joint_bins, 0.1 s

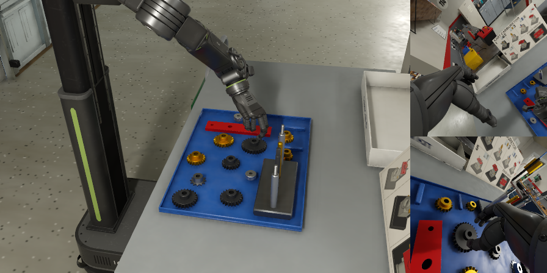R joints 79 36 -128 94 34 -67 131, 518 -245 60, 2 -2 -100, 76 -64 3, 37, tips 13 13 105, 20 63 106, 5 63 105, -9 33 56, -18 32 50. L joints 135 -1 -112 88 -80 68 -95, 500 -102 486, 0 0 -100, -100 0 0, 81, tips 13 10 103, 18 -89 104, 3 -90 105, -11 -90 102, -24 -88 86. Torso joints 886. Base. Camera 644 -1302 797, -20 79 -58, 98 22 -4

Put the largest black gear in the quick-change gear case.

126 127 128 126 127 129 128 114 128 128 128 128 128 128 128 128 128 128 128 128 128 128 128 128 128 128 128 128 128 128 255 128 128 128 128 128 128 128 128 128 128 128 128 128 128 128 128 128 128 128
